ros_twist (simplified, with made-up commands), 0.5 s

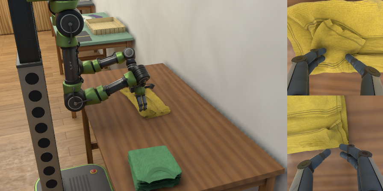R 414 -167 52, 8 0 -100, 0 -100 0, 21, tips 0 -19 146, 12 19 147, -12 19 147. L 453 100 21, 0 0 -100, 0 -100 0, 49, tips 0 35 145, 12 -30 146, -12 -33 147. Base. Camera -49 -1675 876, 27 86 -43, 95 -31 -3

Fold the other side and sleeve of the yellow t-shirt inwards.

right_twist: {linear: {x: 0.000, y: 0.000, z: 0.000}, angular: {x: 0.00, y: 0.00, z: 0.00}}
right_gripper: {position: 0.022}
right_thumb: {thumb_x: 0.000, thumb_y: 0.000, thumb_z: 0.000}
right_index: {index_x: 0.000, index_y: 0.000, index_z: 0.000}
right_middle: {middle_x: 0.000, middle_y: 0.000, middle_z: 0.000}
left_twist: {linear: {x: 0.000, y: 0.000, z: 0.000}, angular: {x: 0.00, y: 0.00, z: 0.00}}
left_gripper: {position: 0.069}
left_thumb: {thumb_x: 0.000, thumb_y: 0.007, thumb_z: 0.000}
left_index: {index_x: 0.000, index_y: -0.012, index_z: -0.001}
left_middle: {middle_x: 0.000, middle_y: 0.000, middle_z: -0.001}
cmd_vel: {linear: {x: 0.000, y: 0.000}, angular: {z: 0.000}}
